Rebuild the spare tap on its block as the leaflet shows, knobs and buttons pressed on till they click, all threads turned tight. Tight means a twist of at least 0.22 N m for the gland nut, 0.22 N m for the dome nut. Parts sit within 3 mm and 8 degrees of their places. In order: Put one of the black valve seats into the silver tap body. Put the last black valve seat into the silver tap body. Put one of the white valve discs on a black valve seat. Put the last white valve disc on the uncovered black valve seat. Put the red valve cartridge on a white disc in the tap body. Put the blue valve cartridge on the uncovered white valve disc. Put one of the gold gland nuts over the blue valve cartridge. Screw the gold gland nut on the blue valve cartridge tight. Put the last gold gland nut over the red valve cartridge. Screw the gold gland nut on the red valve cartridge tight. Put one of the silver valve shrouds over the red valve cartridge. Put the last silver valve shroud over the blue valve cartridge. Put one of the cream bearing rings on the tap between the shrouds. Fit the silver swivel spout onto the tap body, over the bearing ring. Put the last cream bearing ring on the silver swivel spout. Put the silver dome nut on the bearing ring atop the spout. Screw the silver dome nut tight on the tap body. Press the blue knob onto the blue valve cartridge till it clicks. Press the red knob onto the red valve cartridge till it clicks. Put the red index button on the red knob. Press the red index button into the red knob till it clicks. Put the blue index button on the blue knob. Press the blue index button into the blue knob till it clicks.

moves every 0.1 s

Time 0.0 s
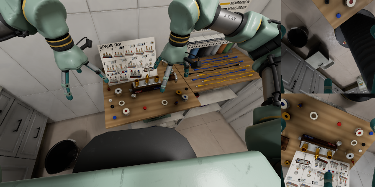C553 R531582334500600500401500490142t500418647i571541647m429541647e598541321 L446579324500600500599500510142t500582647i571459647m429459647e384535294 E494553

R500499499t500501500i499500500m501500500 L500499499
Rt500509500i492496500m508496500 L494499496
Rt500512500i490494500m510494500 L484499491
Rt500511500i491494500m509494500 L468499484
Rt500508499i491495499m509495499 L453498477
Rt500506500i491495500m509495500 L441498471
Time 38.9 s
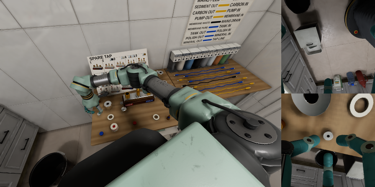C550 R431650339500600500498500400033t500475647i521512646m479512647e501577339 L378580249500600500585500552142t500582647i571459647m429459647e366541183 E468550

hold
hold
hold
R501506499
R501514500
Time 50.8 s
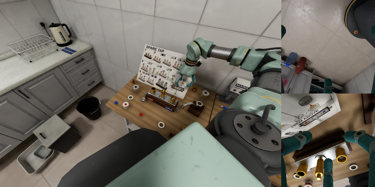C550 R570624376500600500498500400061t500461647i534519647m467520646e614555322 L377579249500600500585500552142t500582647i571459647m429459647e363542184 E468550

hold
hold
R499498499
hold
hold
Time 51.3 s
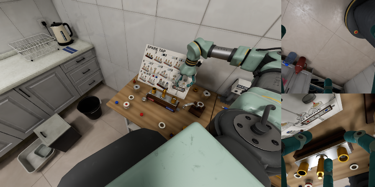C550 R571624375500600500498500400061t500461647i534519647m467520646e616554322 L378580249500600500585500552142t500582647i571459647m429459647e365541183 E468550

hold
hold
hold
hold
R503490497500501500500
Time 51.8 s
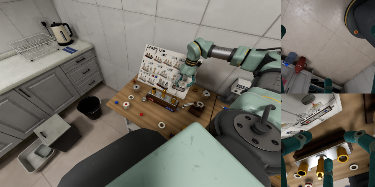C550 R570624375500600500498500400061t500461647i534519647m467520646e615554322 L377580249500600500585500552142t500582647i571459647m429459647e365541183 E468550

R509482495
R524481489500503500500
R538487482500503500500
R552499477500505500500
R560509476500505500500
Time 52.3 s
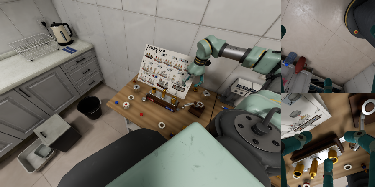C550 R582620371500600500494500400062t500461647i534519647m467520646e621553314 L378580249500600500585500552142t500582647i571459647m429459647e365541183 E468550

R564517481500505500500
R567521488500505500500
R567522500500505500500
R567523509500505500500
R563524517500505500500
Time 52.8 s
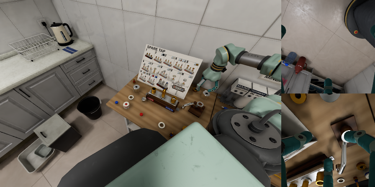C550 R607629369499600500488500401062t500461647i534519647m467520646e627552304 L377580249500600500585500552142t500582647i571459647m429459647e365541183 E468550

R559526521500505499500
R549528520501505499500
R539530517501504499500
R526529511501504499500
R516525506
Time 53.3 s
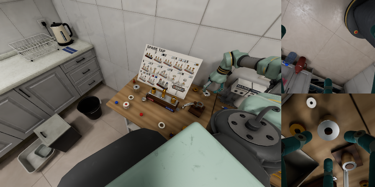C550 R623640376500600500482499402062t500461647i534519647m467520646e624554310 L377580249500600500585500552142t500582647i571459647m429459647e365541183 E468550

R508517502
hold
hold
hold
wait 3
R498498499
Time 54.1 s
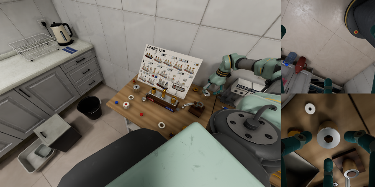C550 R625644376500600500481500402062t500461647i534519647m467520646e622555312 L377580249500600500585500552142t500582647i571459647m429459647e365541183 E468550

R498498498
hold
hold
hold
R499505498
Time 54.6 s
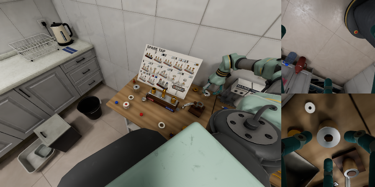C550 R624644376500600500481500402062t500461647i534519647m467520646e622555312 L377580249500600500585500552142t500582647i571459647m429459647e365541183 E468550

R499513498
R499520498
R500522498
R500520498
R500517499
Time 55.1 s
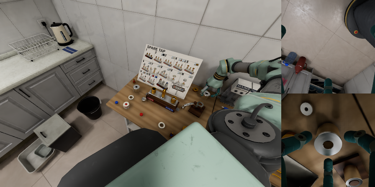C550 R624651376500600500481500402062t500461647i534519647m467520646e621556314 L377580249500600500585500552142t500582647i571459647m429459647e365541183 E468550

R500511499
hold
hold
Rt500504500i496498500m503498500
Rt500505500i495497500m504497500
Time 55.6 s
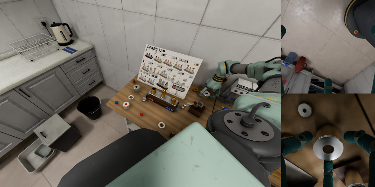C550 R624654376500600500481500402058t500463647i532519647m468519646e620557316 L377580249500600500585500552142t500582647i571459647m429459647e365541183 E468550

Rt500505500
Rt500505500i495497500m504498500
Rt500505500i495497500m504498500
Rt500505500m504498500
Rt500500499i500500499m504498500
Rt500499499i501500499m504498500
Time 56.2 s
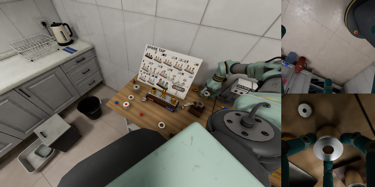C550 R624654376500600500481500402047t500469647i527516647m473516647e620557316 L377580249500600500585500552142t500582647i571459647m429459647e365541183 E468550

Rt500505499i495496498m503498499
Rt500510498i488493497m507496497
Rt500514496i483490494m512493495
hold
hold
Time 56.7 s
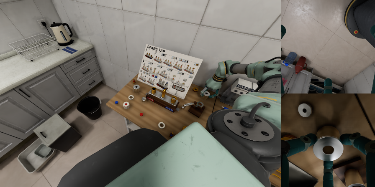C550 R624654376500600500481500402044t500470646i526516646m475515646e620557316 L377580249500600500585500552142t500582647i571459647m429459647e365541183 E468550

Rm513493495
Ri486489494
hold
hold
R500492499
R499486497
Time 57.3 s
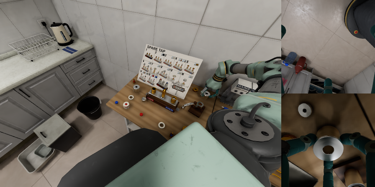C550 R624653376500600500481500402044t500470646i526516646m475515646e620557316 L377580249500600500585500552142t500582647i571459647m429459647e365541183 E468550

R498485489
R495488479
R495496472e515495477 Le499500501
R494502472
R495506478
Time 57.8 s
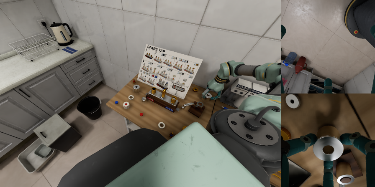C550 R622651369500600500481500402044t500470646i526516646m475515646e624555309 L377580249500600500585500552142t500582647i571459647m429459647e365542183 E468550

R497508485t500509497i489492496m509494496
R499506491t500503499i496497499m503498499
R499503495t500499500i501500500m499500500
Rt500498500i502501500m498501500
Rt500497500i503502500m497502500
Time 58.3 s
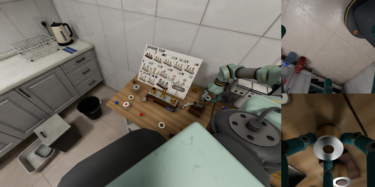C550 R622653366500600500481500402048t500468647i528517647m473516646e625555307 L377580249500600500585500552142t500582647i571459647m429459647e365542183 E468550

Rt500496500i503502500m497502500
Rt500493500i506503500m493504500
hold
hold
hold
hold
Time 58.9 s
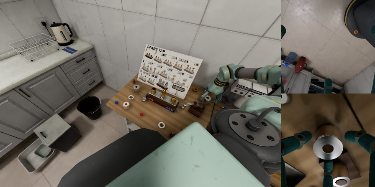C550 R622653366500600500481500402063t500460647i534520647m466520646e625555307 L377580249500600500585500552142t500582647i571459647m429459647e365542183 E468550

hold
R500489499
R500479501t500504500i496497500m503498500
R496471511t500512500i489493500m510494500
R492469522500503500500t500512500
R490477530501517501500t500512500i489494500m510494500
